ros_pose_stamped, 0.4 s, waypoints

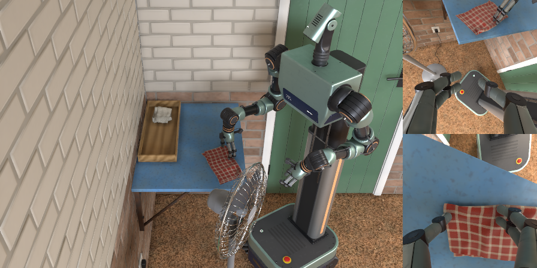R 304 -294 839, -1 -8 -100, 11 99 -8, 80, tips 0 -42 145, 12 55 144, -12 55 144. L 248 104 941, 17 -54 -83, -80 -56 20, 30, tips 0 24 146, 12 -23 147, -12 -23 147. Base. Camera 1283 1107 2322, -40 -67 -63, -86 51 -1
right_pose: {position: {x: 0.3038, y: -0.2944, z: 0.8390}, orientation: {x: -0.057, y: -0.998, z: 0.039, w: 0.002}}
right_gripper: {position: 0.0798}
right_thumb: {thumb_x: 0.0000, thumb_y: -0.0420, thumb_z: 0.1454}
right_index: {index_x: 0.0115, index_y: 0.0552, index_z: 0.1437}
right_middle: {middle_x: -0.0115, middle_y: 0.0547, middle_z: 0.1436}
left_pose: {position: {x: 0.2484, y: 0.1038, z: 0.9412}, orientation: {x: 0.860, y: -0.415, z: 0.202, w: 0.216}}
left_gripper: {position: 0.0299}
left_thumb: {thumb_x: 0.0000, thumb_y: 0.0240, thumb_z: 0.1456}
left_index: {index_x: 0.0115, index_y: -0.0229, index_z: 0.1466}
left_middle: {middle_x: -0.0115, middle_y: -0.0231, middle_z: 0.1467}
base: {forward: 0.0000, left: 0.0000, turn_left: 0.000}

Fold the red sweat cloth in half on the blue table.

right_pose: {position: {x: 0.3030, y: -0.3001, z: 0.8378}, orientation: {x: -0.057, y: -0.998, z: 0.041, w: 0.003}}
right_gripper: {position: 0.0306}
right_thumb: {thumb_x: 0.0000, thumb_y: -0.0173, thumb_z: 0.1408}
right_index: {index_x: 0.0115, index_y: 0.0270, index_z: 0.1451}
right_middle: {middle_x: -0.0115, middle_y: 0.0268, middle_z: 0.1450}
left_pose: {position: {x: 0.2483, y: 0.1038, z: 0.9419}, orientation: {x: 0.861, y: -0.415, z: 0.201, w: 0.217}}
left_thumb: {thumb_x: 0.0000, thumb_y: 0.0245, thumb_z: 0.1457}
left_index: {index_x: 0.0115, index_y: -0.0233, index_z: 0.1461}
left_middle: {middle_x: -0.0115, middle_y: -0.0229, middle_z: 0.1468}
base: {forward: 0.0003, left: 0.0001, turn_left: 0.001}
